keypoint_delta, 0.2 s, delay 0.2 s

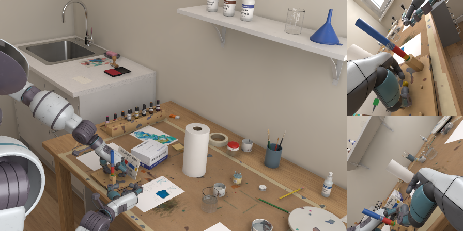R -155 996 1357, -17 4 98, 98 5 17, 21, tips 24 29 133, 25 87 135, 8 55 93. L -207 1075 1536, 18 96 19, -92 10 37, 13, tips 24 -35 133, 26 -82 135, 9 -54 93. Base. Camera 1854, 2 44 90, 100 -5 0

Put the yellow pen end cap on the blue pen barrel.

R500500500495500499504500500t500500500i500500500m500500500 L500500500506499498494500503t500496500i501506500m500500500 B500500500
